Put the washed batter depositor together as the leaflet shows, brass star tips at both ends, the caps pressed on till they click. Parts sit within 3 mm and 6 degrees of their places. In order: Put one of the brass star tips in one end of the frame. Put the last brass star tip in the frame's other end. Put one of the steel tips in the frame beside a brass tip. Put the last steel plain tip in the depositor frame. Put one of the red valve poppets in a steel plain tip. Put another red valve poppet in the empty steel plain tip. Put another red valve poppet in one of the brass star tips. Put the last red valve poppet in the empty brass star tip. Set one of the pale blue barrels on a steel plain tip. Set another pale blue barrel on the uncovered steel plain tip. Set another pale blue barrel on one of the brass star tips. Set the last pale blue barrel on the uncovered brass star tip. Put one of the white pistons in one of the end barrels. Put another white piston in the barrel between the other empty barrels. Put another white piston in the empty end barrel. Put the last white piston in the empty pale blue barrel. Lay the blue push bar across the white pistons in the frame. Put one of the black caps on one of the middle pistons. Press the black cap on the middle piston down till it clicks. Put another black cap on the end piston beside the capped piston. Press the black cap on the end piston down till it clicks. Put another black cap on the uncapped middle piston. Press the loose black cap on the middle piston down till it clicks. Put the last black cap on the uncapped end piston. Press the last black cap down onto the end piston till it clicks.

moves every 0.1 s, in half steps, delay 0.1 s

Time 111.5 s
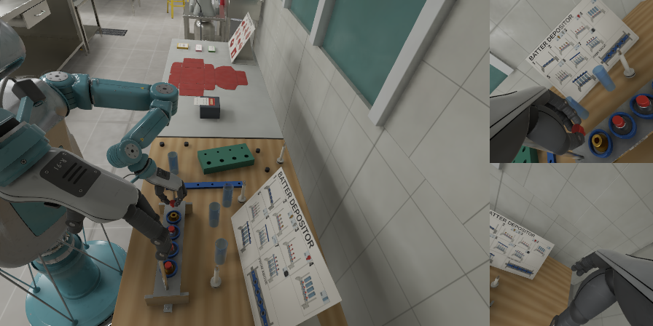C543 R467577295500600500599500485096t515488623i521606624m504606625e405584272 L458675381503600500401503488012t515468624i524441625m506441625e442622451

L499554498e495524497
L501534502
L501522502t501495499i500503499
L501512502t500498500i500501500m500501500
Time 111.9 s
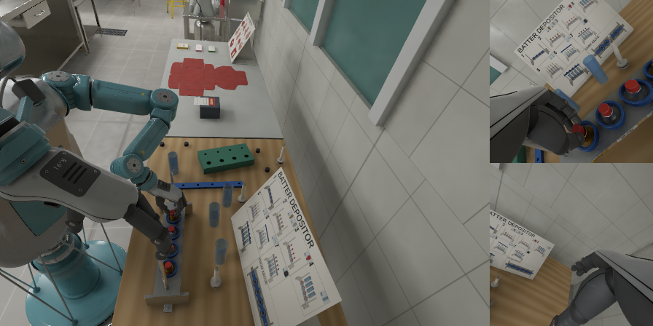C543 R467577295500600500599500485096t515488623i521606624m504606625e405584272 L458685381503600499401503489012t515468624i524441625m506441625e441628450

Lt500501500i500499500m500499500
Lt500501500m500498500
L500498500t500502500i500498500m500498500
Lt500502500i500497500m500497500
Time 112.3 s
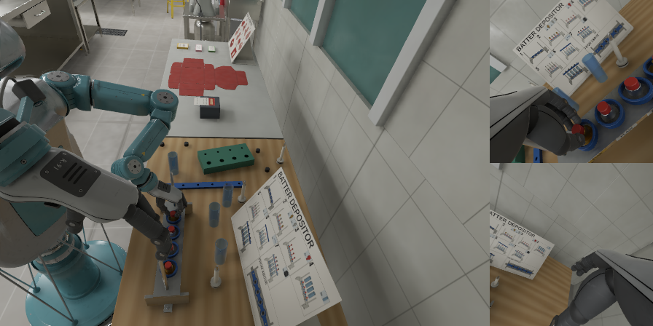C543 R467577295500600500599500485096t515488623i521606624m504606625e405584272 L458686381503600499401503488015t515470624i524440625m506440625e441629450

Lt500505500i500493500m500493500
hold
Lt501503500
hold
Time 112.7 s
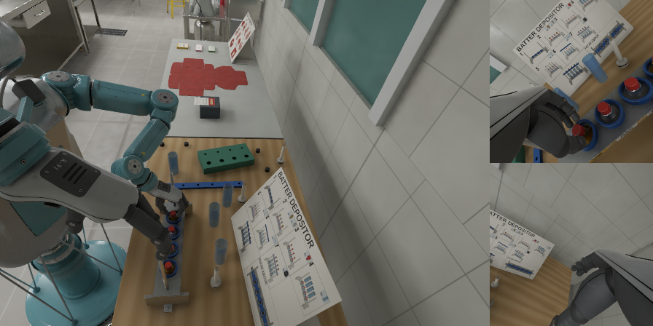C543 R467577295500600500599500485096t515488623i521606624m504606625e405584272 L458686381503600499401503488026t514474624i524434625m506433625e441629450

Li500499500
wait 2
L502478499
L508456498500504500500t500502500i500497500m500497500
L528446490501512502500t500508500i500492500m500491500
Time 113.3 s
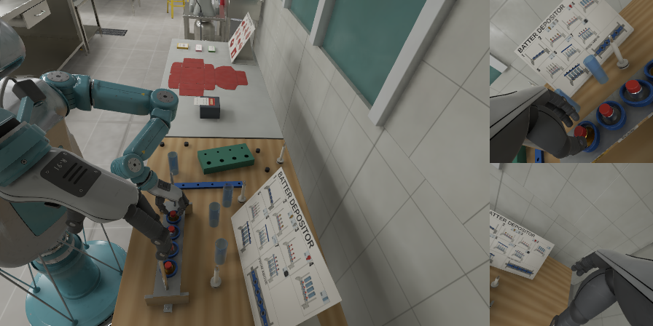C543 R467577295500600500599500485096t515488623i521606624m504606625e405584272 L458683381503600499401503489027t515475624i524432625m506432625e441628450

L550450484501520502500t500513500i500487500m500486500
L567460488501528502500t500512500i500489500e500462516
L575472494501534502500
L575486508501536502500
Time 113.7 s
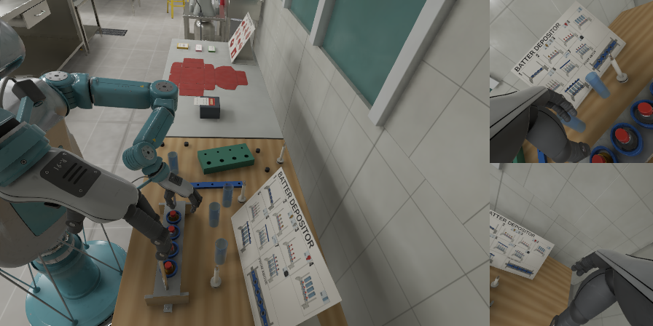C543 R467577295500600500599500485096t515488623i521606624m504606625e405584272 L469674378502600500400502505052t515486624i524420626m506419625e441621452

L572498522501536502500
L572510536500534500500
L570516545500532500500
L560518544501526502500
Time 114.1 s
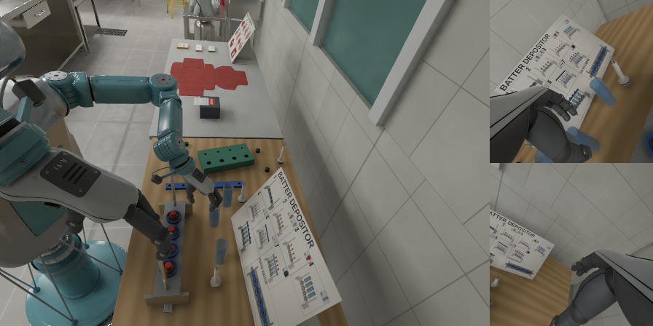C543 R467577295500600500599500485096t515488623i521606624m504606625e405584272 L484674383500600500405500530055t515488624i524419625m506418625e439619460

L547514537498516501500
L526510520
L510504508500502500500
Le502492499
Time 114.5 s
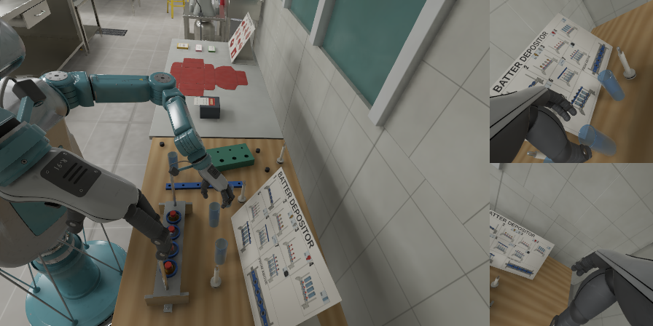C543 R467577295500600500599500485096t515488623i521606624m504606625e405584272 L492677390500600500408500539055t515488624i524419625m506418625e437620465

hold
hold
hold
L496520501
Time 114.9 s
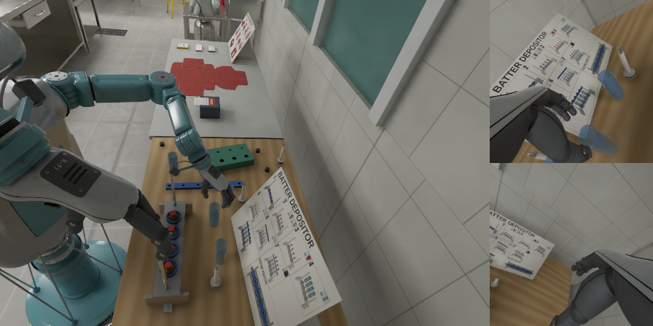C543 R467577295500600500599500485096t515488623i521606624m504606625e405585272 L493677390500600500408500540055t515488624i524419625m506418625e438619464

L496540499
L498556499
L500560500
L498562501
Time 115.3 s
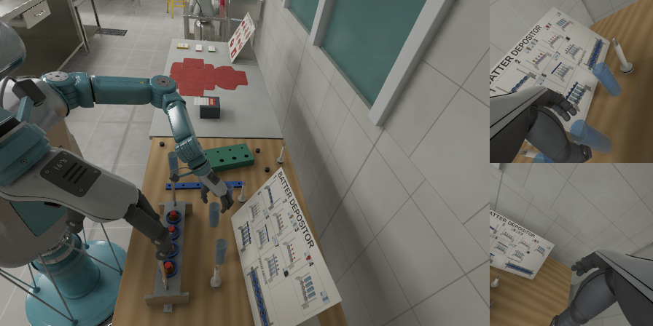C543 R467577295500600500599500485096t515488623i521606624m504606625e405585272 L492685389500600500408499540055t515488624i524419625m506418625e437623464

L500560500t500496500i500503500m500503500
L500544500t500494500i500505500m500505500
L500524500e499506496
L500508500t500495500i500505500m500505500
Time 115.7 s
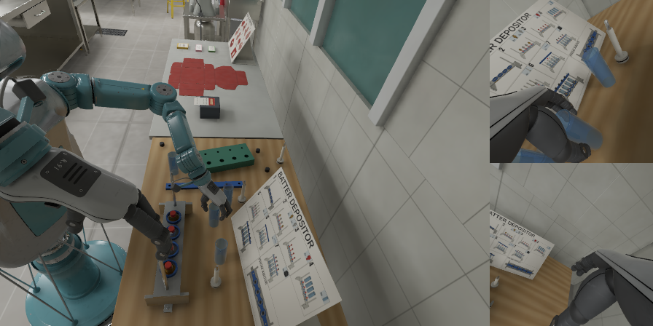C543 R467577295500600500599500485096t515488623i521606624m504606625e405585272 L492696389500600500408499540048t515485624i524422626m506421625e437629462

Lt500496500i500505500m500505500
Lt500496500i500505500m500505500
Lt500496500i500506500m500505500
Lt500496500i500505500m500505500
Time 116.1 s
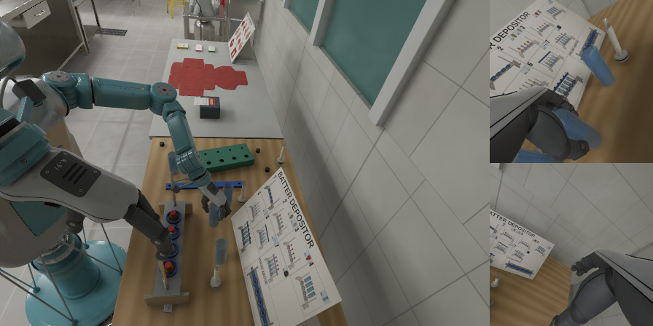C543 R467577295500600500599500485096t515488623i521606624m504606625e405584272 L492696389500600500408500540038t515480624i524428626m506427625e437629462

Lt500499500i500506500m500505500
Lt500497499i499501499m500501499
Lt500492498i499502499m500502499
L500490500t501486497i499503498m500503498
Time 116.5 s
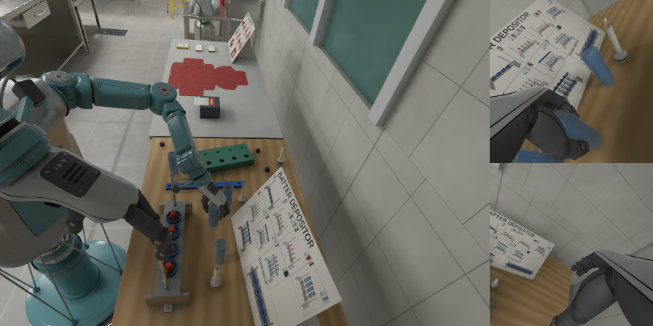C543 R467577295500600500599500485096t515488623i521606624m504606625e405584272 L492696389500600500408500540035t515480624i524431625m506430625e437629462

L500476500i499505499
L500466500i499506499m500505498
L498468501
L500480500
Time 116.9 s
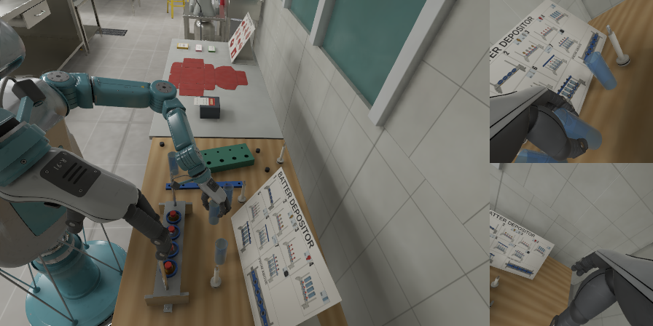C543 R467577295500600500599500485096t515488623i521606624m504606625e405584272 L492691390500600500408500540033t515478624i524430625m506429625e437627463

L500492500
hold
hold
L493480491499498498500
L486456481499494498500
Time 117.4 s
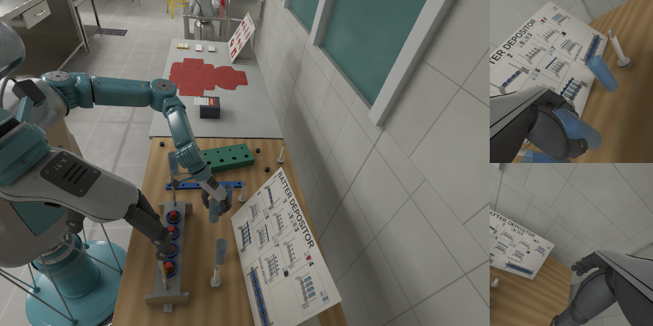C543 R467577295500600500599500485096t515488623i521606624m504606625e405584272 L492689390500600500408500540033t515478624i524430625m506429625e437626463

L478434467499490496500
L469424457496484495500e513466480
L451426451496480493500
L436436449498476492500
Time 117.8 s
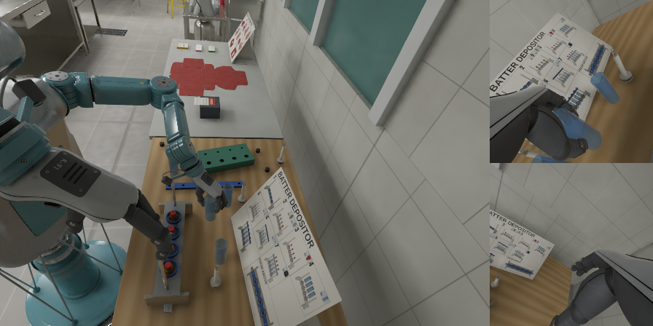C543 R467577295500600500599500485096t515488623i521606624m504606625e405584272 L488677383503600499406503533033t515478624i524430625m506429625e439621461

L421452447498476492500
L413466449498476492500
L411482454498478492500e515496436
L414496459498482494500e512500432
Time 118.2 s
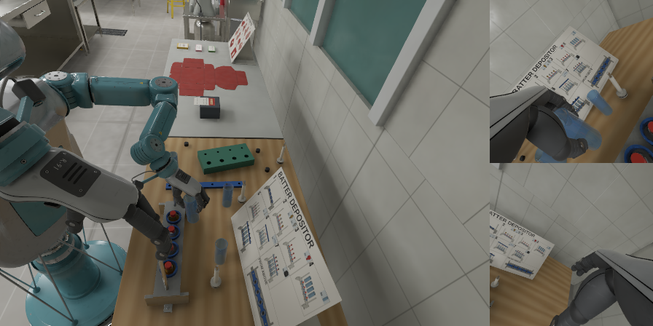C543 R467577295500600500599500485096t515488623i521606624m504606625e405584272 L473667373509600497402509516033t515478624i524430625m506429625e442618452

L431512469499488496500
L453524482500492500500
L477518492
hold
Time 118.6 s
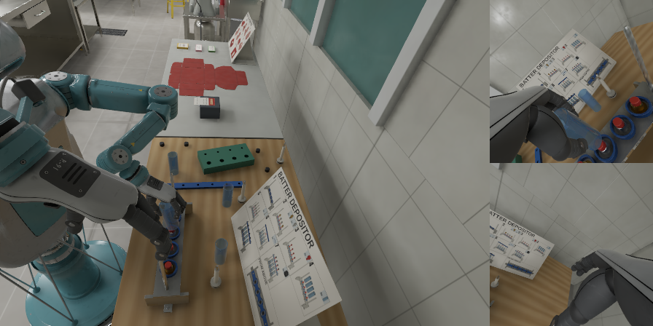C543 R467577295500600500599500485096t515488623i521606624m504606625e405584272 L458668366513599497401513506033t515478624i524430625m506429625e444620441

L500502500
hold
hold
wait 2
L500504500
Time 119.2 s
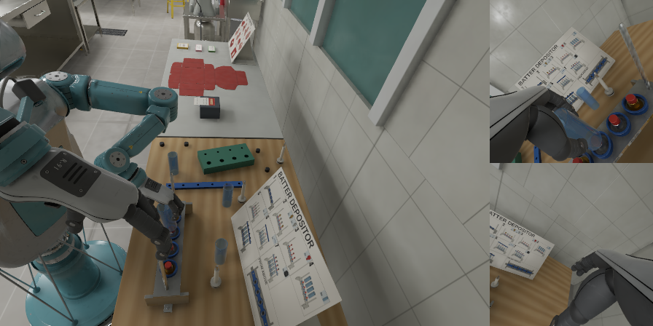C543 R467577295500600500599500485096t515488623i521606624m504606625e405585272 L457669366512599497401512505033t515478624i524430625m506429625e444621440

L500510500
L500512500501500498500
L502512499
L502510499
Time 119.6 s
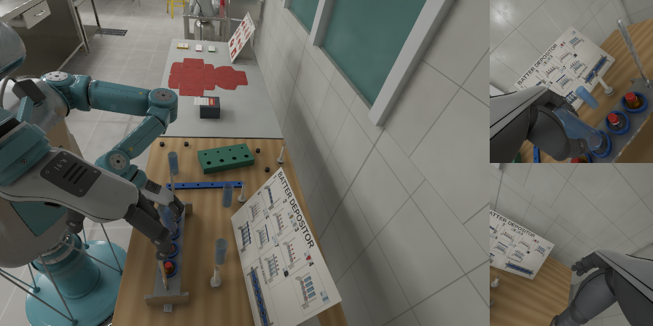C543 R467577295500600500599500485096t515488623i521606624m504606625e405585272 L457671366513599498401513506033t515478624i524430625m506429625e444622440

L499510498
L499512498
L500512500
L502512499
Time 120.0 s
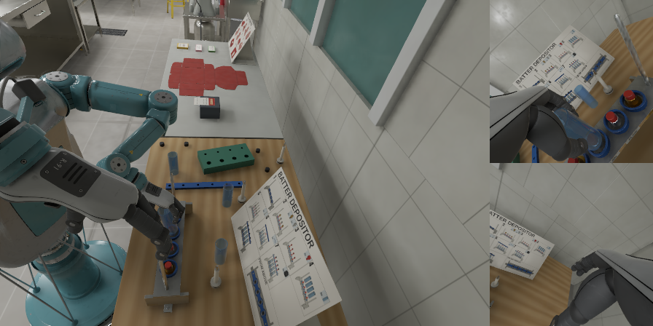C543 R467577295500600500599500485096t515488623i521606624m504606625e405585272 L458673366513599498401513506033t515478624i524430625m506429625e444623439

L502512499
L500512500
L498508501
L496506501
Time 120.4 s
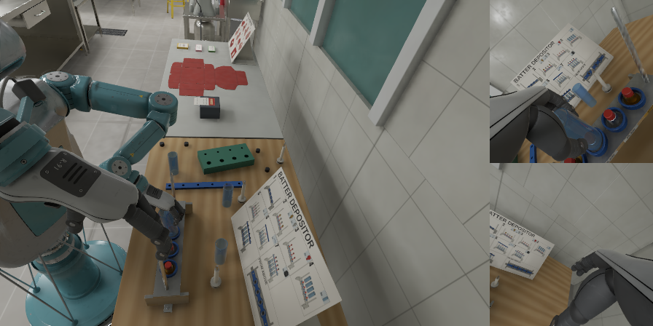C543 R467577295500600500599500485096t515488623i521606624m504606625e405585272 L458676366513599498401513506033t515478624i524430625m506429625e443625439

L498504501500500506500
L506504498501500512500
L512504499500500516500
L510506499500500515500
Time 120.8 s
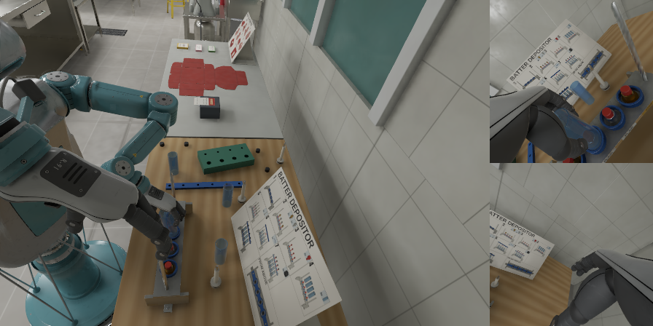C543 R467577295500600500599500485096t515488623i521606624m504606625e405585272 L458677366508600499400508506033t515478624i524430625m506429625e443625440

L508508500501500510500e501494502
L506508500
L502508499501500502500
hold
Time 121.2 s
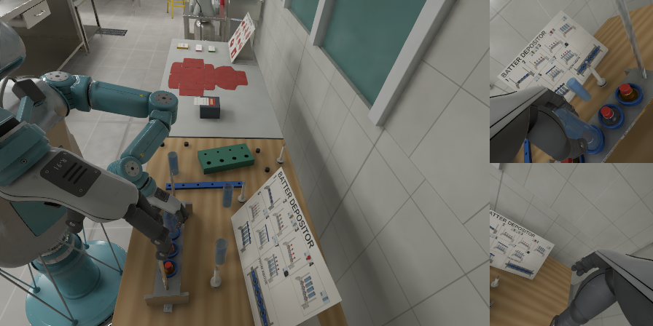C543 R467577295500600500599500485096t515488623i521606624m504606625e405584272 L460678366501600499400501506033t515478624i524430625m506429625e443624440

hold
Lt500490498i500506499m500505499
Lt500495500i500503500m500502500
Lt500501500i499500500m500499500
